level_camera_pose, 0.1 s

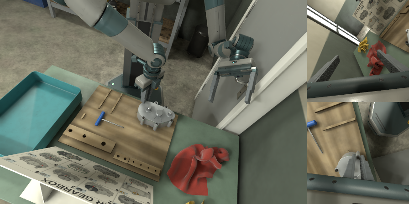R 83 679 518, 0 100 -1, 69 1 73, 15. L 375 489 413, -28 36 -89, -57 68 46, 128. Base. Camera 757, 14 79 59, 98 -18 0
R521670379500600499569501573015 L594622353472536411443568546128 B500500500

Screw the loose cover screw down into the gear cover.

R521670379500600499569500572015
